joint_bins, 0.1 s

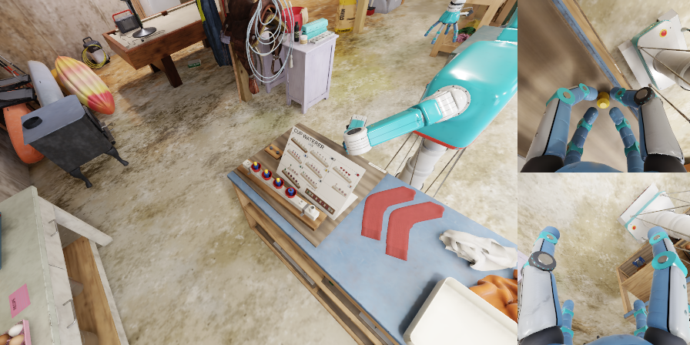R joints -5 127 23 118 131 -84 -54, 310 -374 1235, 1 1 -100, 1 100 1, 126, tips 0 -73 123, 72 0 123, 0 72 123, -72 0 123. L joints 41 70 -73 123 -120 70 -13, 311 313 855, 0 0 -100, 19 -98 0, 26, tips 0 20 123, 20 0 123, 0 -20 123, -20 0 123. Torso joints 539. Base. Camera -113 1209 1849, 54 -32 -78, -64 -76 -14

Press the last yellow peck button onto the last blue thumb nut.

128 128 128 128 128 128 128 255 128 128 128 128 128 128 128 128 128 128 128 128 128 128 128 128 127 128 128 53 128 128 128 128 128 128 128 128 128 128 128 128 128 128 128 128
